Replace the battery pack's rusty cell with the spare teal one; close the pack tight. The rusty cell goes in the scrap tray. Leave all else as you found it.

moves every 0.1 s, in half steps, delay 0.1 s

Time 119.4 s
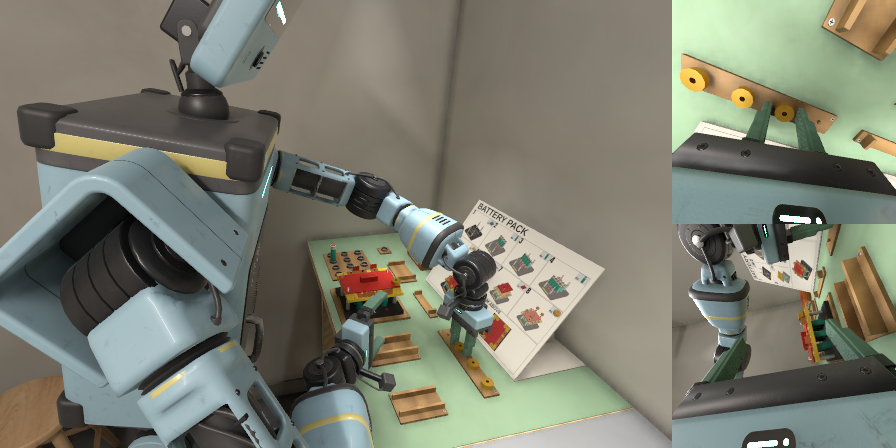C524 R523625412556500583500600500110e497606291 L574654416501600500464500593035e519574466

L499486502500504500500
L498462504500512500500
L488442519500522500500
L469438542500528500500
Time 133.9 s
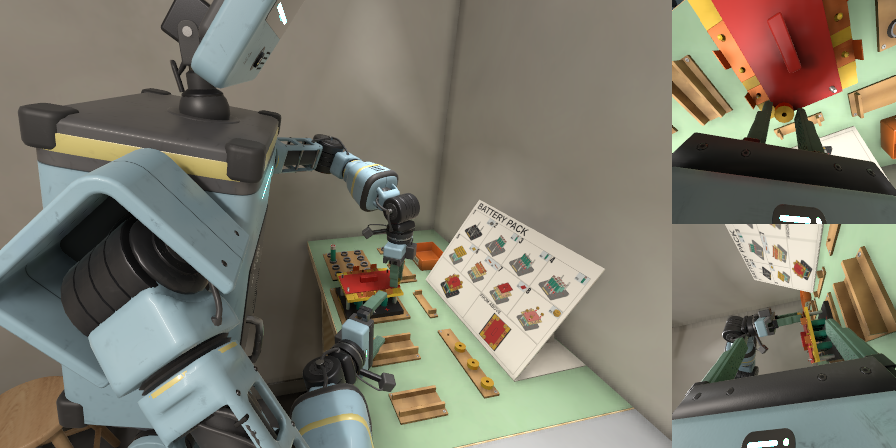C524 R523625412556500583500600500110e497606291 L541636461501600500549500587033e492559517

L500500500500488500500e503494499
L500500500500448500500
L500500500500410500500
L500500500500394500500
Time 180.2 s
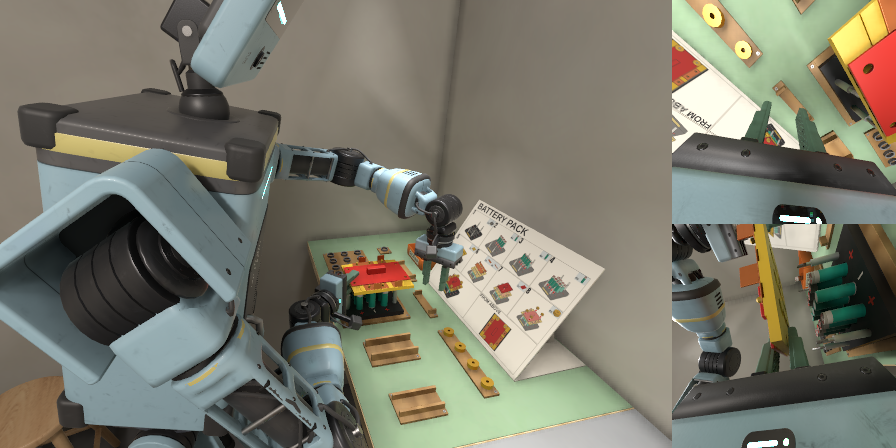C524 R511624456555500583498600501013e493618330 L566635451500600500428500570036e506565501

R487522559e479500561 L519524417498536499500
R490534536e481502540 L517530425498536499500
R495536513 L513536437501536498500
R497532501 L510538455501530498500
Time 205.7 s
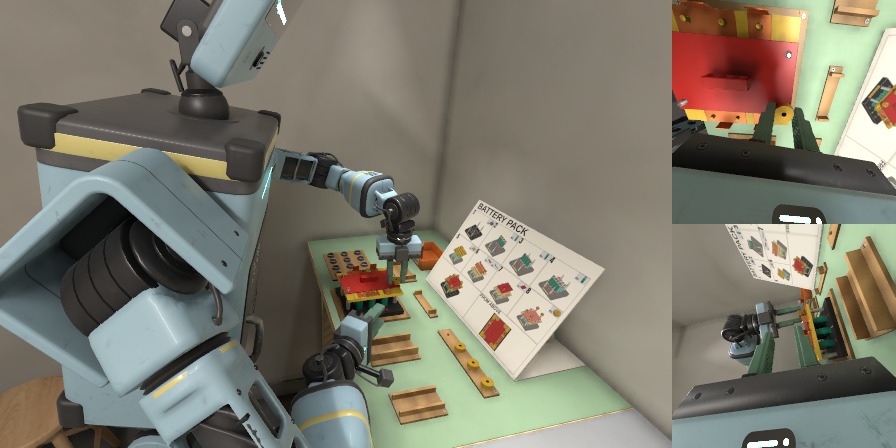C524 R522624414555500583499600501028e497607292 L541636461501600500600499497025e488571517

L500500500500610500500e506484501
L500500500500608500500
L500500500500608500500
L500500500500610500500
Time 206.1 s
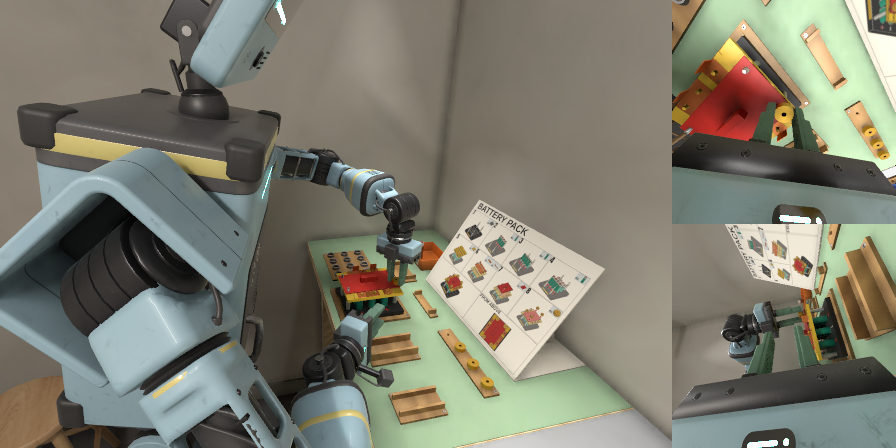C524 R522624414555500583499600501028e497607292 L541636461501600499567499426025e489568517

L500500500500610500500
L500500500500608500500e506486501
L500500500500608500500
L500500500500608500500
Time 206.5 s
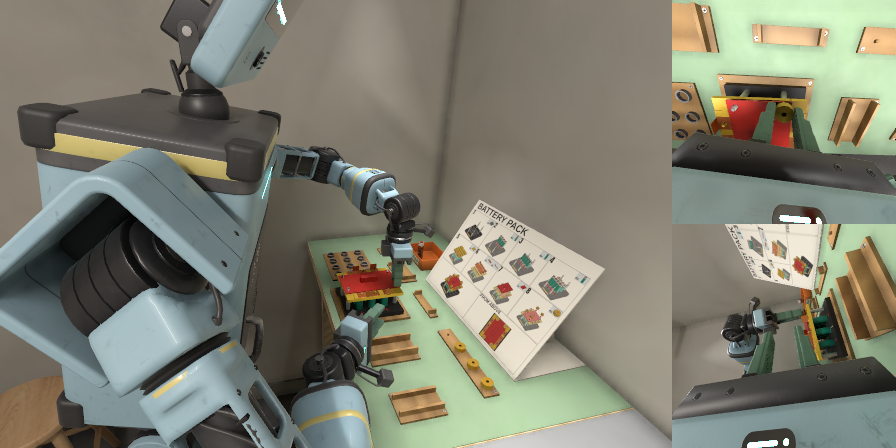C524 R522624414555500583499600501028e497607292 L541636461501600499491499400025e489566517

L500500500500608500500
L500500500500610500500
L500500500500610500500e504486500
L500500500500608500500
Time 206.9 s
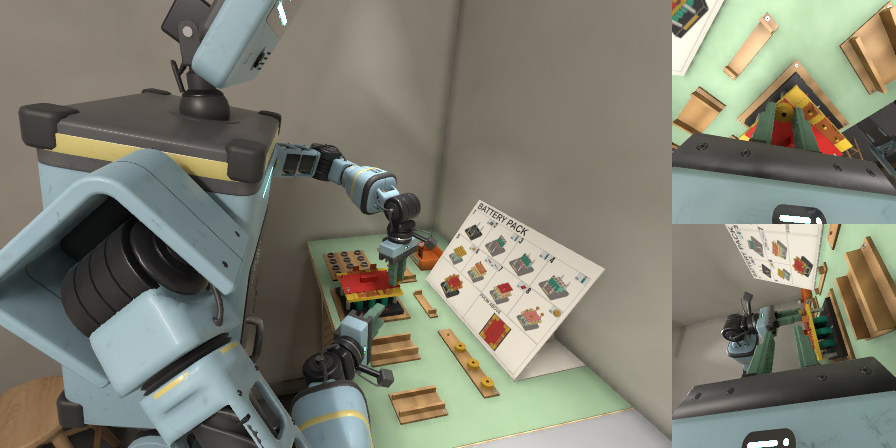C524 R522624414555500583499600501028e497607292 L541636461500600500421500438025e490565517

L500500500500608500500
L500500500500610500500
L500500500500610500500
L500500500500608500500
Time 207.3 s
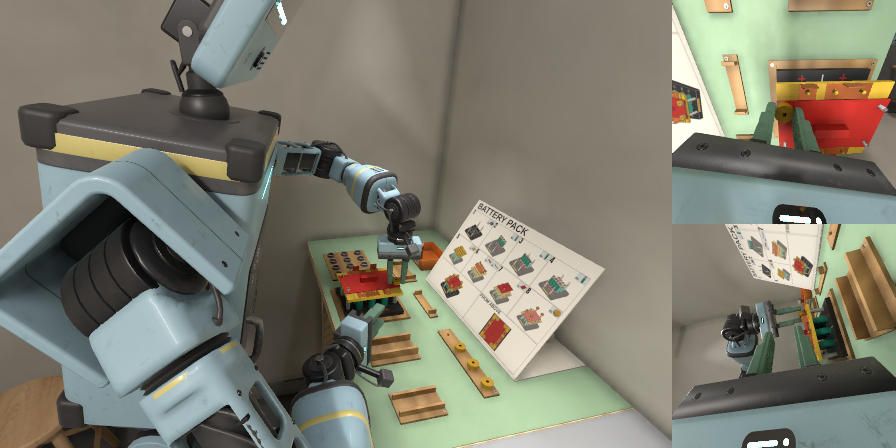C524 R522624414555500583499600501028e497607292 L541636461500600500401500515025e491563517

L500500500500608500500e503486499
L500500500500608500500
L500500500500610500500
L500500500500610500500
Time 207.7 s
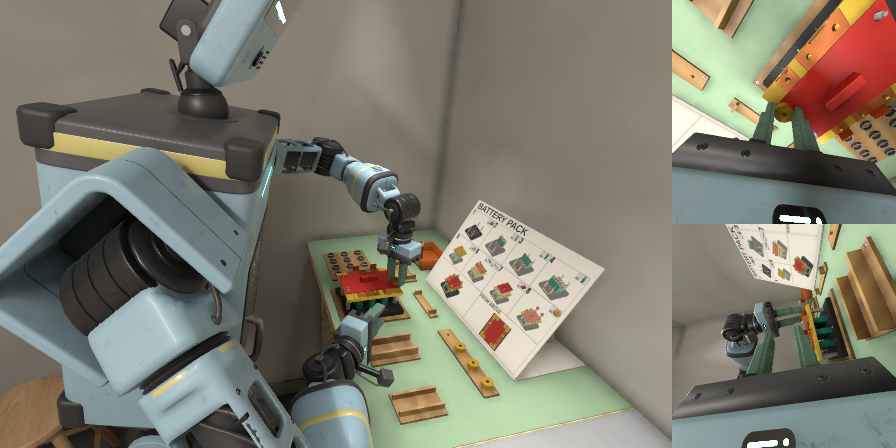C524 R522624414555499583499600501028e497607292 L541636461501600500443500582025e492561517

L500500500500608500500
L500500500500608500500
L500500500500602500500e504488500
L500500500500564500500
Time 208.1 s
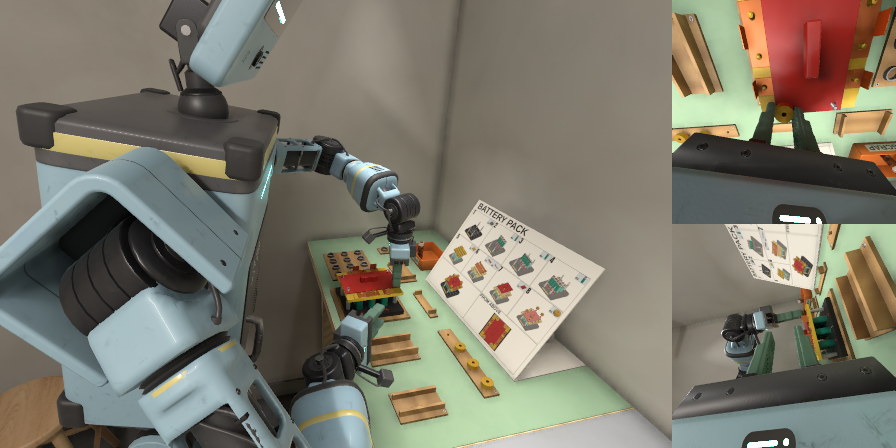C524 R522624414555500583499600501028e497607292 L541636461501600500522500598025e492560517

hold
hold
L500500500500500500500
L500500500500492500510
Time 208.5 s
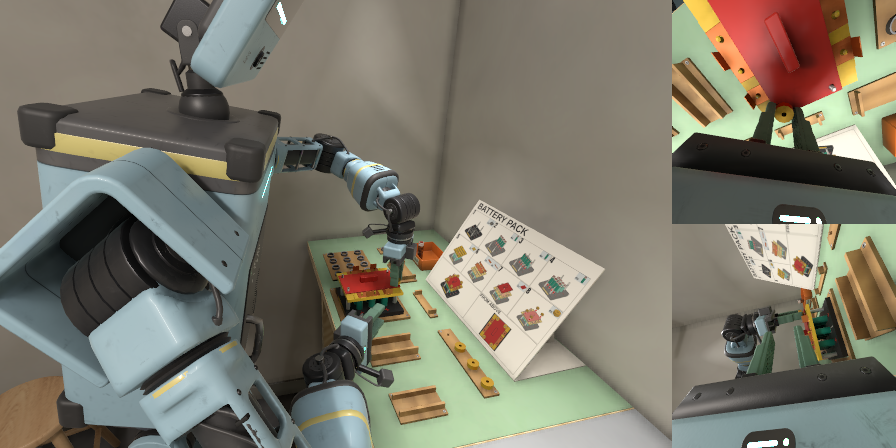C524 R522624414555500583499600501028e497607292 L541636461501600500548499588025e492558517

L500500500500454500508
L500500500500414500500
L500500500500396500500
L500500500500392500500
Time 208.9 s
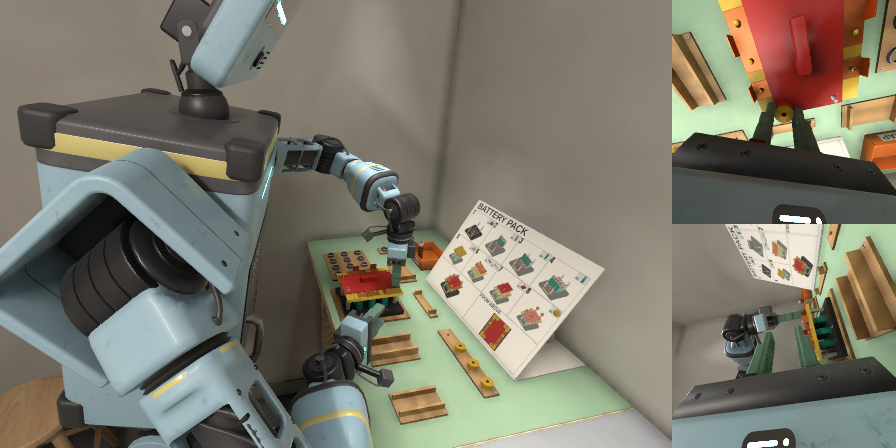C524 R522624414555500583499600501028e497607292 L541636461501600500517500599025e492559517

L500500500500392500500e499504502
L500500500500392500500
L501498498498392499500
L500498500498390499500
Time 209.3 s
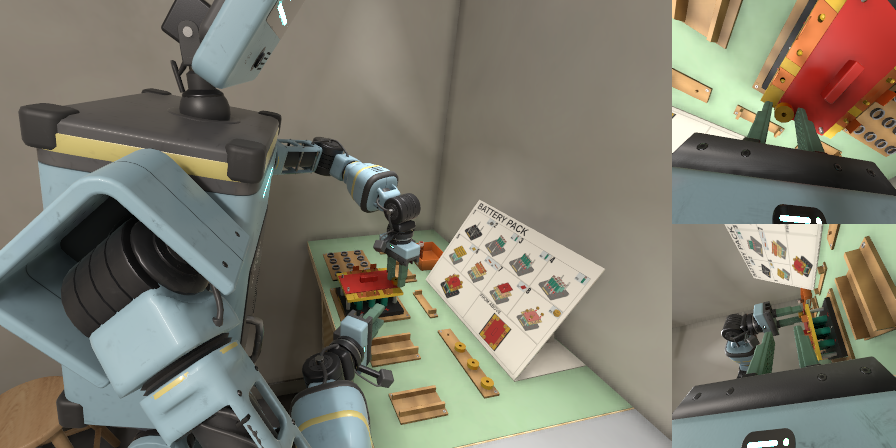C524 R522625414555500583499600501028e497607292 L541636461500600500440500580033e492561517

L500500500500392500500
L500502500500392500500e499504497
L500502500500392500500
L500500500500392500500
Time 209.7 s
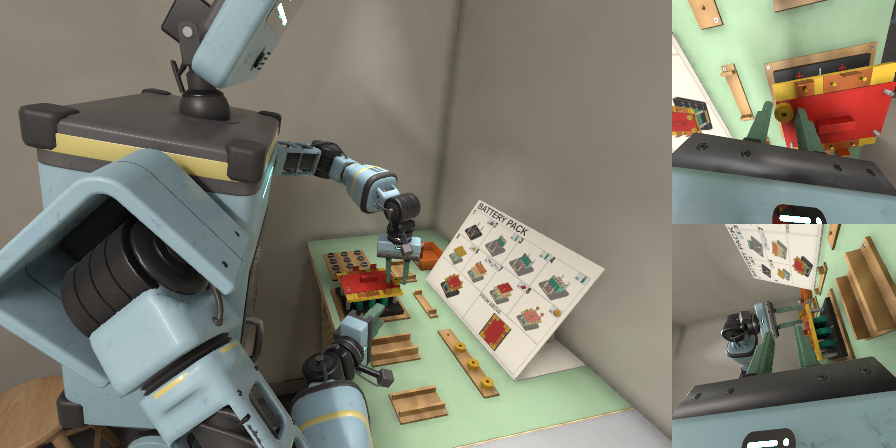C524 R522624414555500583499600501028e497607292 L541636461501600500401501511033e491563517

L498502499500392500500
L500500500500392500500
L500500500500392500500e497504501
L500500500500390500500
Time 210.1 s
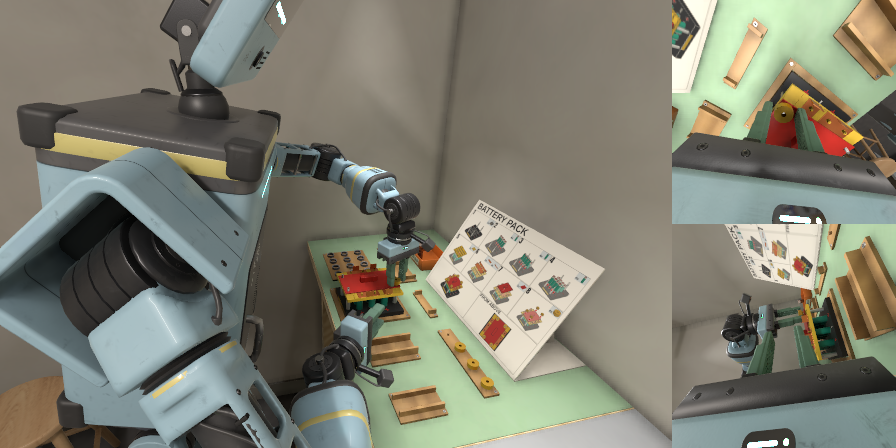C524 R522624414555500583499600501028e497607292 L541636461501600500424500435033e490565517

L500498500500392500500
L500500500500392500500
L500500500500392500500
L500502500500392500500e497506501
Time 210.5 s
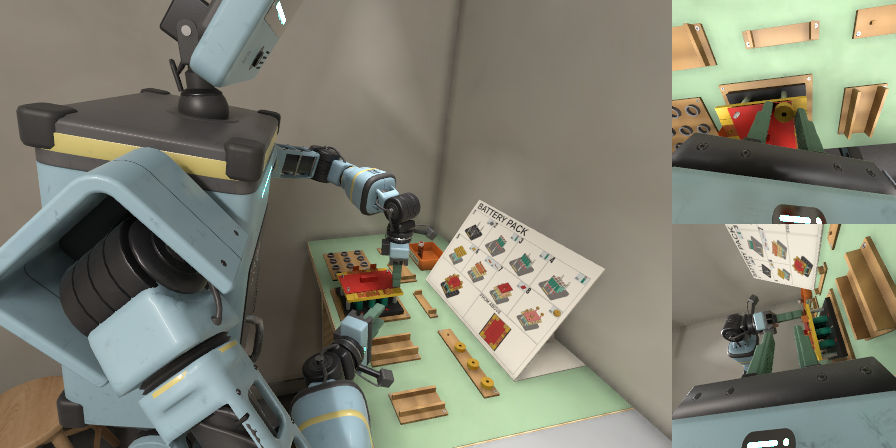C524 R522624414555500583499600501028e497607292 L542636461501600499495500400033e489567517

L500500500500392500500
L500500500500392500500
L500500500500392500500
L500500500500390500500
